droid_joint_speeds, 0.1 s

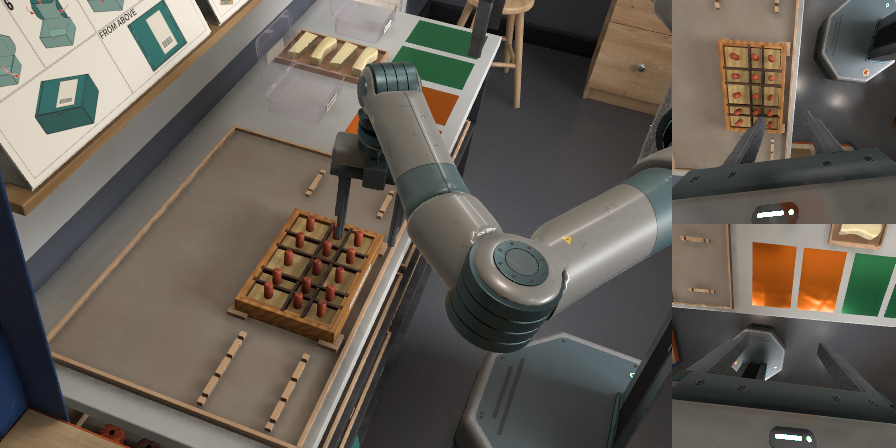R joints 105 45 -84 122 -72 98 -101, 482 -202 261, 0 0 -100, 0 -100 0, 128. L joints 96 68 -86 120 96 -96 -22, 497 376 180, 1 -1 -100, -97 -26 -1, 70. Torso joints 639. Base. Camera 251 1202 953, 25 -70 -66, -91 -40 8

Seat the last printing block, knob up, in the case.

[0.00, 0.00, 0.00, 0.00, 0.00, 0.00, 0.00, 0.00, 0.00, 0.00, 0.00, 0.00, 0.00, 0.00, 0.00, 0.45, 0.000, 0.000, 0.000, 0.00]
